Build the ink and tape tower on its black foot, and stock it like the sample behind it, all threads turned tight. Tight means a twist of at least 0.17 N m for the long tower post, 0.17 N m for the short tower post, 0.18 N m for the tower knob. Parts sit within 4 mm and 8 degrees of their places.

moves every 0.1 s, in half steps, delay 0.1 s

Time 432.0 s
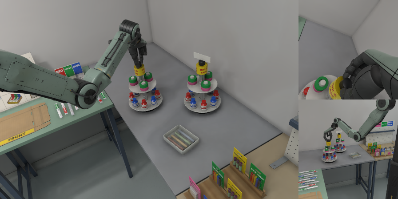C538 R464652522499600500526500597023t520534648i530576649m507575649r487552567e416625424

R500502500498570499500
R500502500498570499500
R500502500498572499500
R500502500498572499500
R500502500498572499500
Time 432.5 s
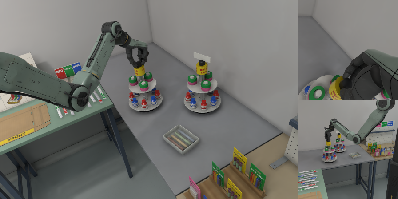C538 R464652522500600500581500559023t520534648i530575649m507575649r487552567e408625428

R500502500498574499500
R499502502498578499500
R499502502498580499500t501523493i499489497m500489496
R500502500499574502500
R502502501499566502500t504525493m500487495
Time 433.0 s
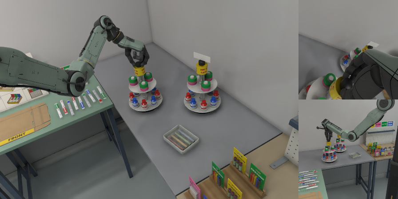C538 R464652522500600500600500498023t517534648i531575649m507576650r487552567e406616440

R502502501497562500500t507524493m500486494
R500502500498556499500t510524493
R500502500500546500500
R500500500500532500500t512525493i497491497
hold
